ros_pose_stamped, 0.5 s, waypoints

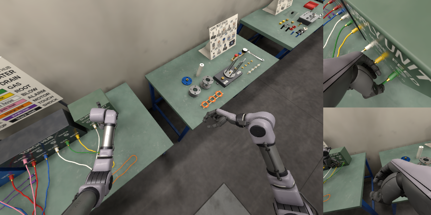R 420 -242 278, -28 64 -72, 95 27 -14, 23, tips 15 28 124, 22 66 125, 5 66 125, -11 40 66, -27 38 59. L 513 362 82, 40 -33 -85, 36 -80 48, 23, tips 15 -27 124, 22 -66 126, 5 -66 125, -11 -40 66, -27 -38 59. Base. Head 0 64. Camera 222 0 873, 44 0 -90, 0 -100 0
right_pose: {position: {x: 0.4199, y: -0.2420, z: 0.2779}, orientation: {x: -0.581, y: -0.722, z: -0.171, w: 0.335}}
right_gripper: {position: 0.0227}
right_thumb: {thumb_x: 0.0152, thumb_y: 0.0282, thumb_z: 0.1244}
right_index: {index_x: 0.0222, index_y: 0.0660, index_z: 0.1254}
right_middle: {middle_x: 0.0050, middle_y: 0.0659, middle_z: 0.1253}
right_ring: {ring_x: -0.0113, ring_y: 0.0404, ring_z: 0.0659}
right_little: {little_x: -0.0271, little_y: 0.0379, little_z: 0.0593}
left_pose: {position: {x: 0.5130, y: 0.3617, z: 0.0816}, orientation: {x: 0.934, y: 0.233, z: 0.161, w: 0.219}}
left_gripper: {position: 0.0232}
left_thumb: {thumb_x: 0.0152, thumb_y: -0.0275, thumb_z: 0.1242}
left_index: {index_x: 0.0221, index_y: -0.0658, index_z: 0.1256}
left_middle: {middle_x: 0.0050, middle_y: -0.0656, middle_z: 0.1250}
left_ring: {ring_x: -0.0113, ring_y: -0.0400, ring_z: 0.0662}
left_little: {little_x: -0.0270, little_y: -0.0375, little_z: 0.0594}
base: {forward: 0.0000, left: 0.0000, turn_left: 0.000}
head: {pan: 0.000, tilt: 1.116}

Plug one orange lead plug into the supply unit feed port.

right_pose: {position: {x: 0.4203, y: -0.2428, z: 0.2781}, orientation: {x: -0.581, y: -0.722, z: -0.171, w: 0.334}}
right_gripper: {position: 0.0230}
right_thumb: {thumb_x: 0.0151, thumb_y: 0.0275, thumb_z: 0.1244}
right_index: {index_x: 0.0227, index_y: 0.0664, index_z: 0.1252}
right_middle: {middle_x: 0.0050, middle_y: 0.0663, middle_z: 0.1255}
right_ring: {ring_x: -0.0117, ring_y: 0.0402, ring_z: 0.0650}
right_little: {little_x: -0.0265, little_y: 0.0372, little_z: 0.0589}
left_pose: {position: {x: 0.4706, y: 0.3304, z: 0.1323}, orientation: {x: 0.962, y: 0.028, z: 0.161, w: 0.219}}
left_gripper: {position: 0.0225}
left_thumb: {thumb_x: 0.0152, thumb_y: -0.0283, thumb_z: 0.1243}
left_index: {index_x: 0.0222, index_y: -0.0660, index_z: 0.1257}
left_middle: {middle_x: 0.0050, middle_y: -0.0657, middle_z: 0.1250}
left_ring: {ring_x: -0.0116, ring_y: -0.0404, ring_z: 0.0649}
left_little: {little_x: -0.0275, little_y: -0.0375, little_z: 0.0590}
base: {forward: -0.0002, left: 0.0003, turn_left: 0.000}
head: {pan: 0.001, tilt: 1.116}
